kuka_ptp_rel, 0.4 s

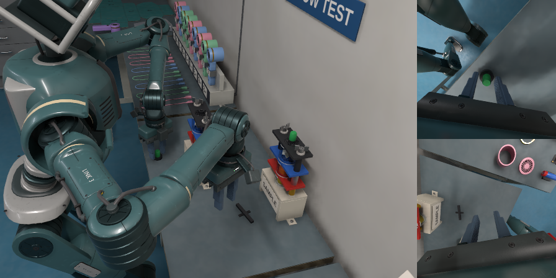R joints 112 75 -103 120 -81 95 -76, 369 -330 196, 0 0 -100, -87 -50 0, 32. L joints 95 31 -121 134 -107 67 46, 270 105 24, 0 0 -100, 86 51 0, 36. Torso joints 327. Base. Camera 159 -887 790, 23 78 -58, 96 -27 3

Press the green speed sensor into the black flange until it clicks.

L: GRIP(1.6)
